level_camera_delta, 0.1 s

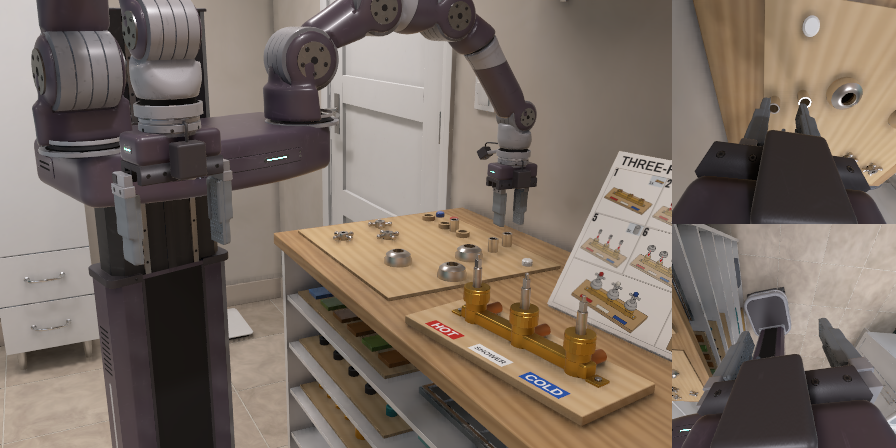R -174 231 708, 0 100 0, -77 0 -64, 94. L 370 415 1408, -1 100 -1, -94 -1 -34, 38. Base. Camera 491, 0 29 96, 100 1 0

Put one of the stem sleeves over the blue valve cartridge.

R500500500 L504505521501493500500 B500500500
